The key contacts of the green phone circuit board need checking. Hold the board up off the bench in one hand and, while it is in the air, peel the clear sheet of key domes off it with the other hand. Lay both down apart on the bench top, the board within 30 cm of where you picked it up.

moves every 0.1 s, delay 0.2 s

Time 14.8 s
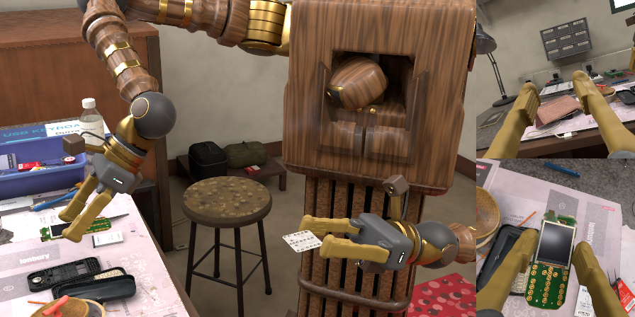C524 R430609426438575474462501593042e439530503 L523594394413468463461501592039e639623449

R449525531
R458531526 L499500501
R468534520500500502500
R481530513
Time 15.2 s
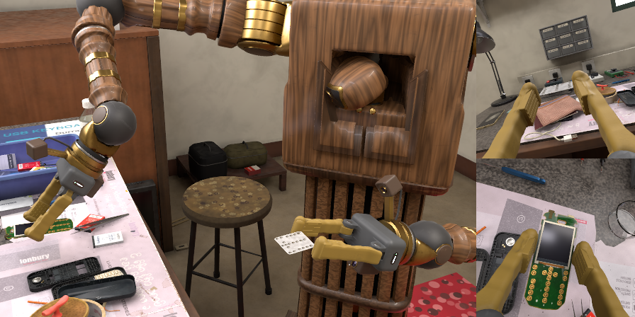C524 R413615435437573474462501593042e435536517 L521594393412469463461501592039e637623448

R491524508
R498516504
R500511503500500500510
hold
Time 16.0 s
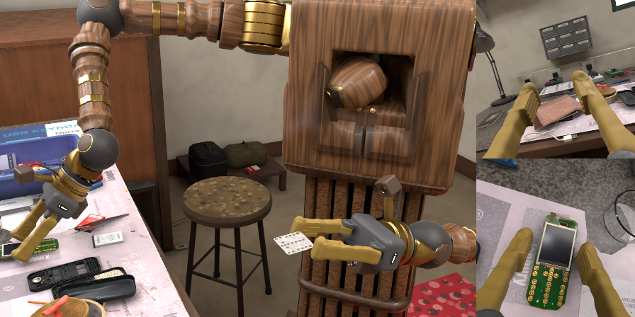C524 R403628441435572474463500593052e434541517 L520594393412469463461500592039e637623448

R502485501
R506471499e502490495
R518461493500500499500e503486491
R532461486501500498500e505482481
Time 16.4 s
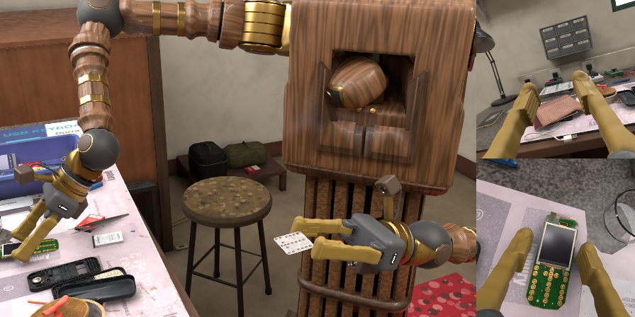C524 R403628441435572474462500593052e434541518 L520594393412469463461500592039e637623448

R545465479502500497500e508480466
R555468474502500496500e511478455
R560471472502500495500e514478450
R562472471502500495500e518478445
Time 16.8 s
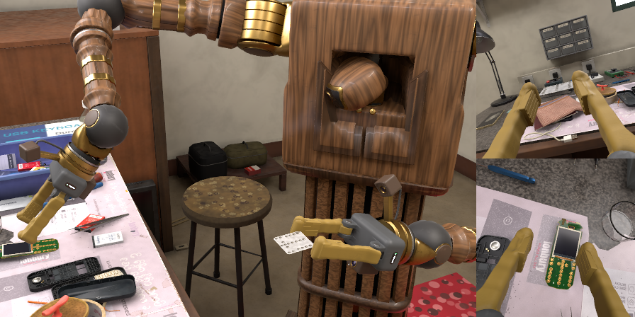C524 R411616436437573474462501593052e435536518 L520593393412469463461501592039e637623448

R562473471502499495500e521479445
R562473471502499495500e524480445
R562473471502499495500e527481446
R562473471502500495500e530483446
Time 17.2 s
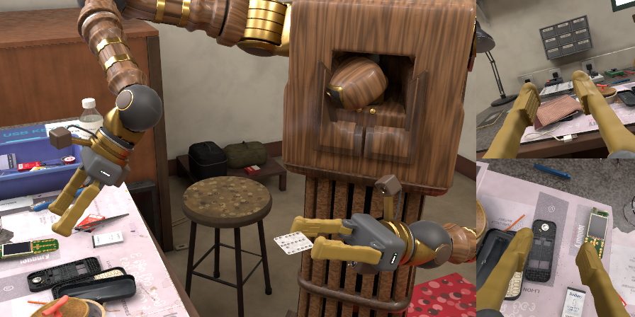C524 R430606426441576475462501593052e438529506 L520594393412469463461500592039e637623448

R563473470503500495500e532485447
R563473470502500495500e535487448
R564475470502499495500e537490449
R564477471502499496500e539493451
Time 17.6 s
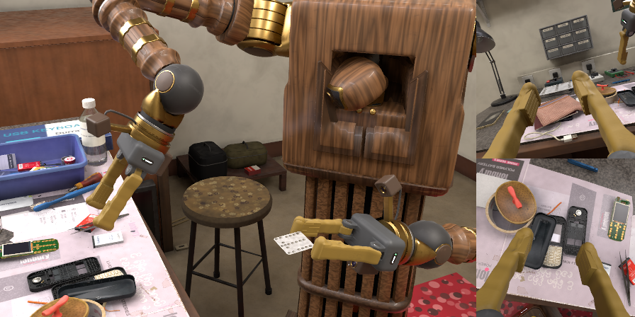C524 R449598416445580477462501592052e446522492 L520594393412469463461500592039e637623448

R564481471502499496500e541497452
R563485473502500496500e543501453
R562490474501500496500e543504456
R561494475501500497500e545508457
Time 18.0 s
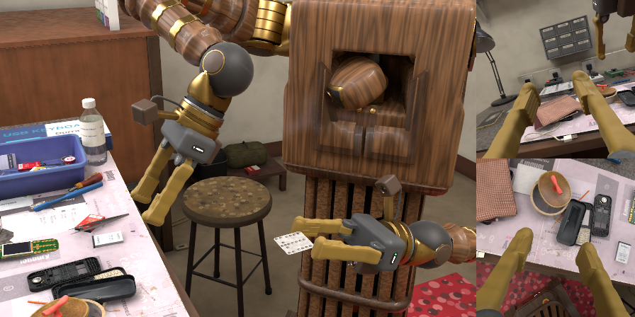C524 R466591407448583478461500592052e457517479 L520594393412469463461500592039e637623448

R561499475501499497500e546512459
R561501476501499497500e548515460
R561503476e549517463
R558504478500500497500e548520466
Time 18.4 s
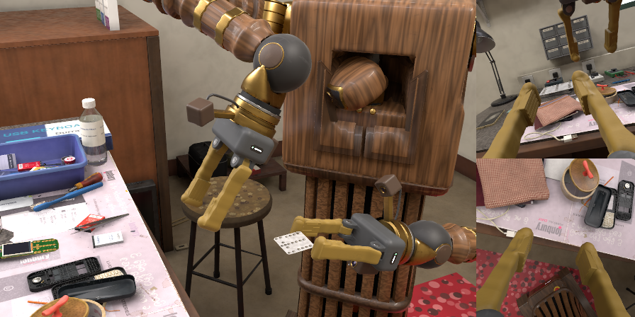C524 R488587397451585480461500592052e470516467 L520594393412469463461500592039e637623448

R543503484
hold
hold
hold
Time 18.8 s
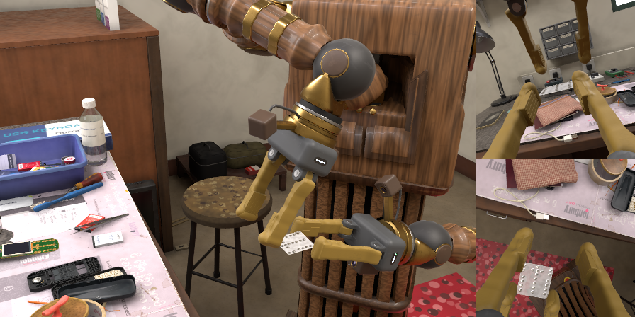C524 R506588389454586481461500592052e484519457 L520594393412469463461500592039e637623448

hold
hold
R503506503500499500500
R507511504
R510515505
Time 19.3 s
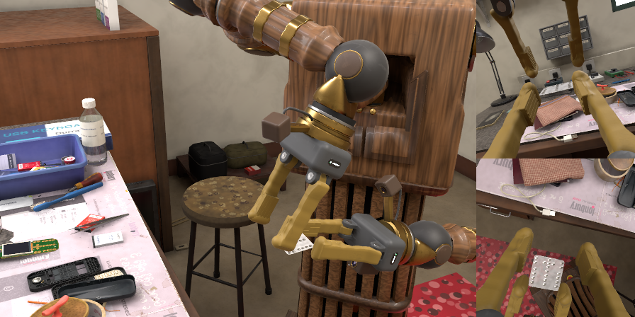C524 R508588388454587480461501592052e485519456 L520594393412469463461500592039e637623448

R511516505
R509514505
R507510504
R504506503
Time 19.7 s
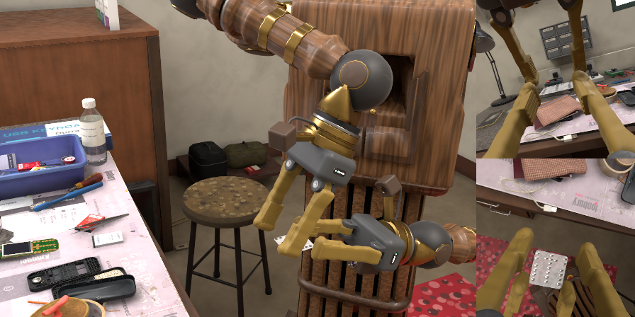C524 R510592389454587480460500592052e487520455 L520594393412469463461500592039e637623448

hold
hold
R501501502501500500482
hold
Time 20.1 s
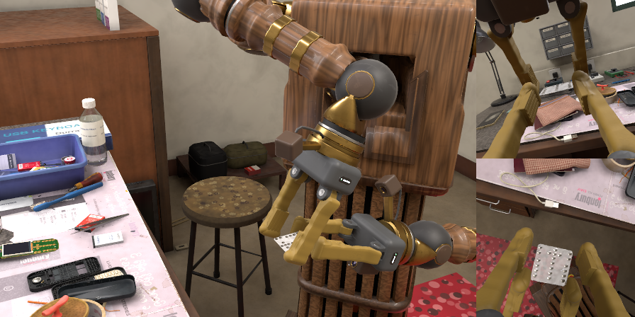C524 R512594389454587480460501592052e488521454 L520594393412469463461500592039e637623448

hold
hold
hold
hold
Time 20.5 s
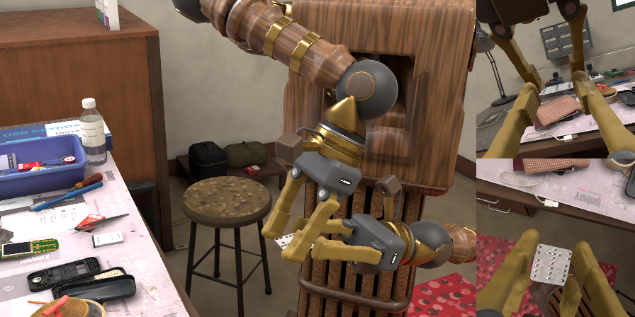C524 R512594389454587480460500592039e488521454 L520594393412469463461500592039e637623448

R500500502499500499492
L500501502499501500515
hold
R501500502500500500500
hold
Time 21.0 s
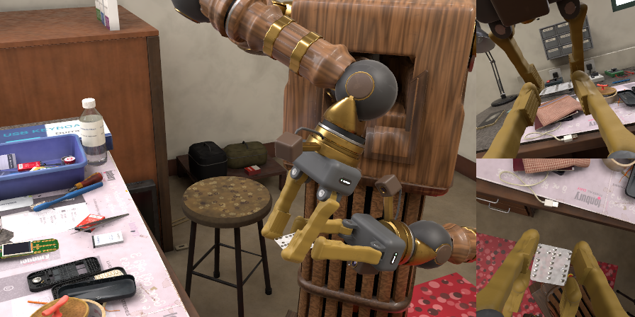C524 R512594389455587480460500592039e488521454 L520594393412469463461501592040e637623448

R500500501 L502500502
R491500498 L510503506
R481499498 L519506510501500500503
R468501507499500502500e479509505 L527509512502500497500
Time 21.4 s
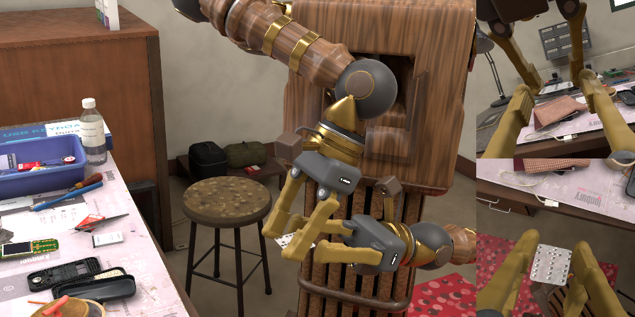C524 R512594389455587480460500592039e488521454 L520594393412469464462501592054e637623448

R458504520498500504500e469505512 L531510511503500494509
R450507533497500506500e461502518 L533509507505500487500
R447510540497501507500e460500522 L533508504508500482508
R446513544497501507500e461500524 L532505502509500478500
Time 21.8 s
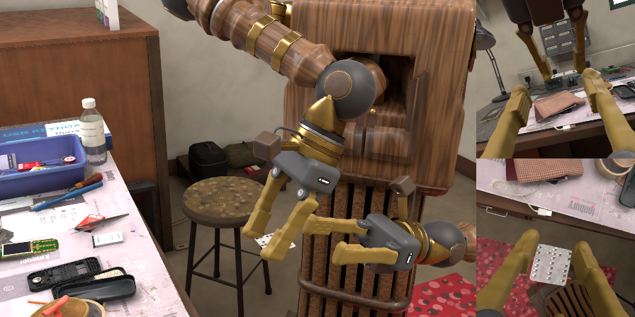C524 R503594390453586479460500592039e482521457 L527596396411472463462501592064e644622451

R447516545497501508500e463504524 L530504501510500477507e535468468
R448519546497501508500e465508523 L529504500510500476500e536458458
R449522545497501509500e468511522 L530504499510500476507e536447450
R451525545497501509500e471514520 L531505499510500476500e534438448
